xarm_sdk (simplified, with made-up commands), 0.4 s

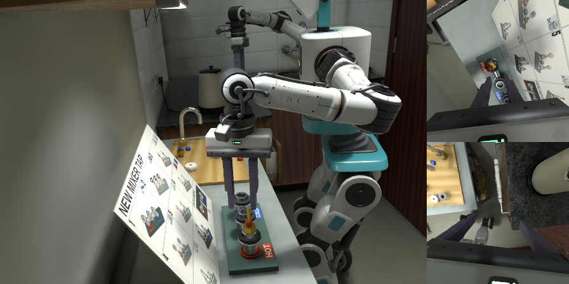R 400 -240 1070, 0 0 -100, 0 -100 0, 128. L 286 647 965, 0 0 -100, 100 -3 0, 37. Base. Camera 188 1274 1367, 22 -90 -37, -98 -20 -9
right.set_servo_cartesian([400.0, -240.4, 1070.2, 180.0, 0.0, -0.1])
right.set_gripper_position(850)
left.set_servo_cartesian([286.3, 647.1, 964.7, 179.8, 0.1, 88.2])
left.set_gripper_position(244)
base.move(0.0, 0.0, 0.0)

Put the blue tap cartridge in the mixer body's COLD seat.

right.set_servo_cartesian([400.1, -240.5, 1070.2, 180.0, 0.0, -0.1])
left.set_servo_cartesian([327.1, 558.9, 969.5, 180.1, 0.3, 88.9])
left.set_gripper_position(277)
base.move(-0.2, 0.0, 0.0)
